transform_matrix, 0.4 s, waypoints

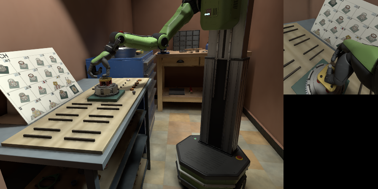R 738 -230 932, 14 24 -96, 85 -53 -1, 11, tips 17 28 106, 18 65 108, 6 43 72, -10 40 64. Base. Camera 1144 553 1121, -62 -72 -31, -75 66 -5
matrix: 0.510 0.848 0.145 0.738 0.812 -0.530 0.245 -0.230 0.284 -0.007 -0.959 0.932; gripper: 0.011; thumb: 0.017 0.028 0.106; index: 0.018 0.065 0.108; middle: 0.006 0.043 0.072; ring: -0.010 0.040 0.064
base: 0.000 0.000 0.000

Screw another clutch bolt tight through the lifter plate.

matrix: 0.494 0.859 0.133 0.739 0.827 -0.511 0.234 -0.230 0.269 -0.006 -0.963 0.933; middle: 0.006 0.043 0.074; ring: -0.010 0.040 0.065
